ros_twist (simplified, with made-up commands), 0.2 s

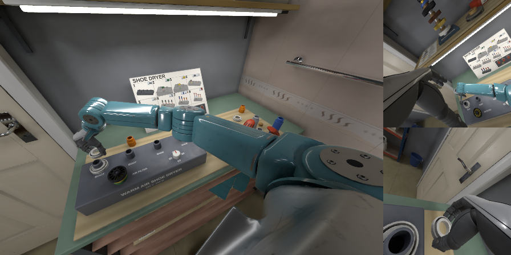R 656 11 86, 0 0 -100, 82 57 0, 51, tips 15 9 125, 22 75 125, 4 75 125. L 402 -78 548, 0 0 -100, -100 0 0, 96, tips 15 12 123, 21 -106 124, 4 -106 125. Base. Camera 142 -56 494, 57 -51 -64, -67 -74 0

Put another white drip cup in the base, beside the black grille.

right_twist: {linear: {x: -0.107, y: -0.085, z: 0.147}, angular: {x: 0.00, y: -0.02, z: 0.09}}
right_gripper: {position: 0.037}
right_thumb: {thumb_x: 0.000, thumb_y: 0.000, thumb_z: 0.000}
right_index: {index_x: 0.000, index_y: 0.000, index_z: 0.000}
right_middle: {middle_x: 0.000, middle_y: 0.000, middle_z: 0.000}
left_twist: {linear: {x: 0.000, y: 0.000, z: 0.000}, angular: {x: 0.00, y: 0.00, z: 0.00}}
left_gripper: {position: 0.096}
left_thumb: {thumb_x: 0.000, thumb_y: 0.000, thumb_z: 0.000}
left_index: {index_x: 0.000, index_y: 0.000, index_z: 0.000}
left_middle: {middle_x: 0.000, middle_y: 0.000, middle_z: 0.000}
cmd_vel: {linear: {x: 0.000, y: 0.000}, angular: {z: 0.00}}
